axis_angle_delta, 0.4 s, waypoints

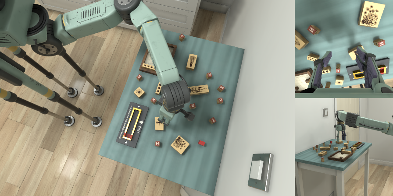R 705 -288 74, -1 0 -100, -57 -82 1, 70. Base. Camera 656 -459 832, -5 30 -95, 100 -1 -6

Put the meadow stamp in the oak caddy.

position: 3.9 -12.2 -0.9; rotation: -0.02 -0.10 -0.99 7.9
